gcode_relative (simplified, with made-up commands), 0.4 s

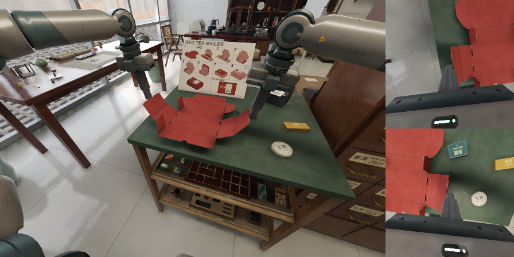R 607 -99 130, 10 8 -99, -11 -99 -9, 0. L 650 330 130, 7 -10 -99, -9 -99 10, 0. Base. Head 13 41. Camera 138 19 433, 74 17 -65, 22 -98 0

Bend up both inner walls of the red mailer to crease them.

T1 G91 G1 X35.5 Y60.1 Z4.1 A-2.7 B4.2 C1.1 S21.6
T2 G91 G1 X-52.7 Y-29.4 Z7.4 A3.5 B2.8 C-0.5 S14.3
